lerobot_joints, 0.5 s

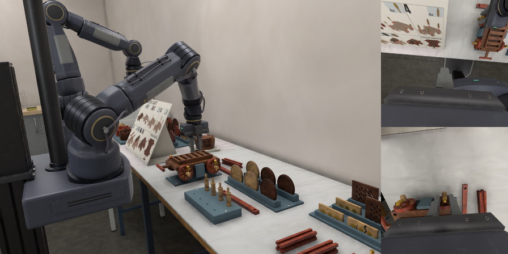R joints -20 72 23 70 -46 62 -29, 501 101 77, 0 0 -100, 100 -1 0, 22. L joints 68 -12 62 119 -11 65 -2, 319 263 293, 0 0 -100, -1 -100 0, 0. Torso joints 563. Base. Camera -44 -1048 440, 41 89 -20, 90 -43 -8
{"right_j1.pos": -19.7, "right_j2.pos": 71.8, "right_j3.pos": 23.2, "right_j4.pos": 69.7, "right_j5.pos": -46.3, "right_j6.pos": 61.5, "right_j7.pos": -29.4, "right_grip.pos": 20, "left_j1.pos": 67.5, "left_j2.pos": -11.6, "left_j3.pos": 62.2, "left_j4.pos": 118.5, "left_j5.pos": -10.6, "left_j6.pos": 65.3, "left_j7.pos": -1.7, "left_grip.pos": 0, "t1.pos": 563.3, "forward.pos": 0.0, "left.pos": 0.0, "turn_left.pos": 0.0}

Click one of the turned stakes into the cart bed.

{"right_j1.pos": -19.6, "right_j2.pos": 68.0, "right_j3.pos": 24.1, "right_j4.pos": 71.4, "right_j5.pos": -45.0, "right_j6.pos": 63.7, "right_j7.pos": -29.8, "right_grip.pos": 20, "left_j1.pos": 69.7, "left_j2.pos": -5.7, "left_j3.pos": 75.1, "left_j4.pos": 122.1, "left_j5.pos": -17.1, "left_j6.pos": 58.9, "left_j7.pos": 13.2, "left_grip.pos": 0, "t1.pos": 563.3, "forward.pos": -0.2, "left.pos": 0.0, "turn_left.pos": 0.0}
